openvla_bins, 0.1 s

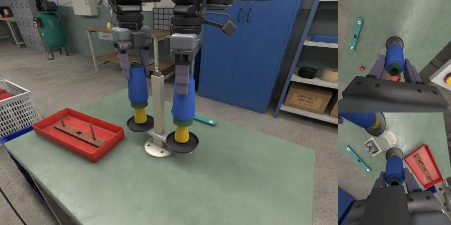R -99 -121 538, 1 85 53, -82 30 -48, 51. L 39 -70 454, 1 85 52, -27 51 -82, 51. Base. Camera 1171, -1 -85 -52

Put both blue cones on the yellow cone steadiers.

128 132 130 128 128 128 111 128 132 131 128 128 128 111 128 128 128
